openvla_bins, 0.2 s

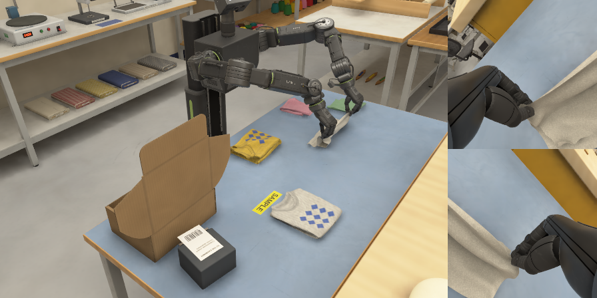R 404 -56 1558, -5 80 60, 79 39 -47, 0, tips 13 31 104, 18 37 103, 3 38 105, -11 38 102, -24 40 92. L 549 -155 1698, -4 79 61, -74 -43 52, 0, tips 14 -30 104, 18 -42 105, 4 -36 104, -11 -38 102, -23 -40 92. Base. Camera 882, -4 -84 -55

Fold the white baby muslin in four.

145 153 127 135 123 135 0 128 128 128 128 128 128 128 128 128 128 128 128 128 128 128 146 153 127 135 123 135 0 128 128 128 128 128 128 128 128 128 128 128 128 128 128 128 128 128 128
